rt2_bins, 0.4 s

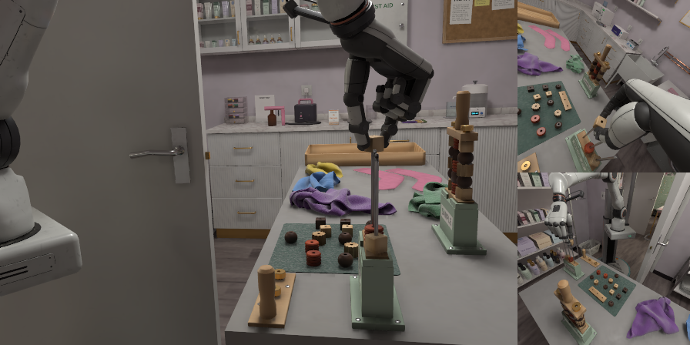R 564 -483 1086, 3 13 -99, 96 -29 -1, 9, tips 21 45 176, 22 86 178, 10 64 89, -14 60 80, -31 60 72. Base. Camera -71 -904 1187, 65 74 -20, 74 -67 -5

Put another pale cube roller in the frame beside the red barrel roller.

0 128 129 76 128 128 128 255 128 128 128 128 128 128 128 128 128 128 128 128 128 128 128 128 128 128
